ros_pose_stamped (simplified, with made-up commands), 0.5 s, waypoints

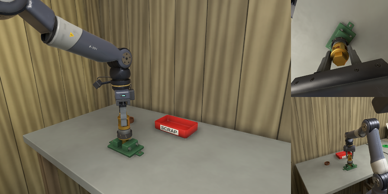R 486 -162 117, -1 0 -100, 83 56 -1, 44. Base. Camera -58 -477 374, 89 37 -27, 37 -93 -3
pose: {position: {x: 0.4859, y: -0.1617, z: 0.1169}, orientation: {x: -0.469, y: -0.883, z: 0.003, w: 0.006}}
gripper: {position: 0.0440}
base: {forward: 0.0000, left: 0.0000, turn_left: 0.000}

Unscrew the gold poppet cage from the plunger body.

pose: {position: {x: 0.4880, y: -0.1636, z: 0.1177}, orientation: {x: 0.075, y: -0.997, z: 0.000, w: 0.005}}
gripper: {position: 0.0387}
base: {forward: 0.0001, left: -0.0001, turn_left: 0.000}
